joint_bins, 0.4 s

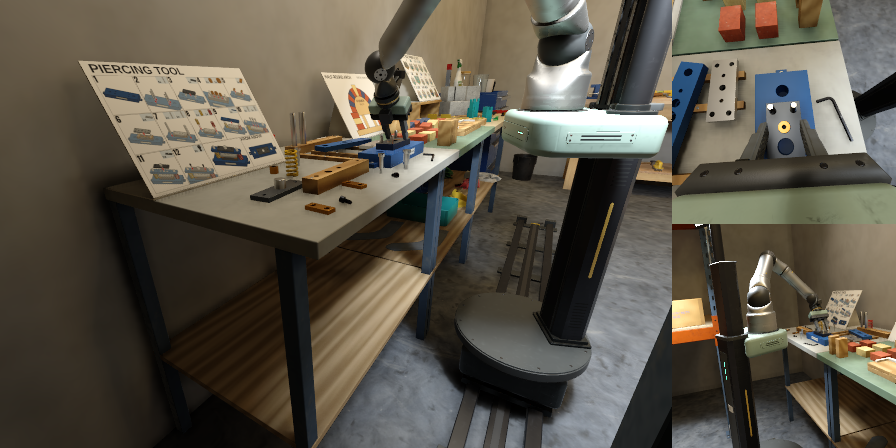R joints -49 52 -47 114 7 46 115, 447 -19 889, -21 -54 -81, -93 36 0, 45. Torso joints 564. Base. Camera 429 1035 1020, 18 -91 -38, -98 -19 -3

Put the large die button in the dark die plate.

124 117 121 126 124 138 126 103 128 128 128 128
